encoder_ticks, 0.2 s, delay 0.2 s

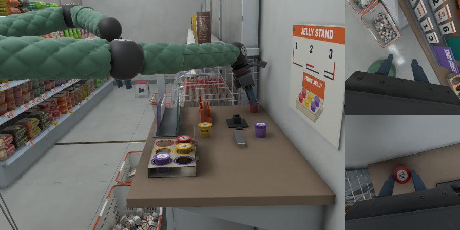R joints 84 5 -86 29 -112 73 -129, 1157 -109 43, 31 -14 -94, -40 -91 1, 44. L joints 102 33 -100 118 -94 85 -74, 674 29 148, 17 6 -98, 36 -93 1, 50. Torso joints 605. Base. Camera 443 -1122 375, 33 90 -29, 93 -36 -5
3007,2100,1075,2374,773,2882,575,44,3207,2420,908,3392,982,3010,1210,50,605,0,0,2048

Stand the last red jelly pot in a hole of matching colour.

3013,2103,1075,2379,774,2890,576,42,3207,2420,908,3392,982,3010,1210,50,605,0,0,2048
